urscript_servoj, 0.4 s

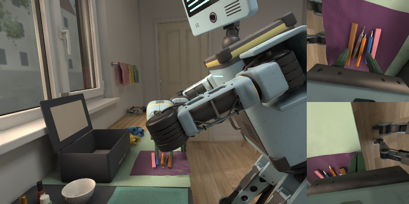R joints 86 33 -91 129 59 -92 5, 313 -100 17, 0 0 -100, -100 -1 0, 2. L joints 91 13 -86 102 66 -93 -3, 401 -8 38, -1 0 -100, 100 -1 -1, 54. Torso joints 409. Base. Camera 332 792 389, 13 -98 -14, -99 -13 -5
servoj([1.4944, 0.5761, -1.5921, 2.2472, 1.0213, -1.6111, 0.0890]) # right
rq_move(251) # right
servoj([1.5939, 0.2307, -1.5064, 1.7886, 1.1530, -1.6213, -0.0458]) # left
rq_move(131) # left
set_torso([0.409])
set_base([0.000, 0.000, 0.0000])

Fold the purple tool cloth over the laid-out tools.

rq_move(255) # right
servoj([1.5980, 0.2164, -1.5031, 1.7620, 1.1556, -1.6196, -0.0580]) # left
rq_move(124) # left
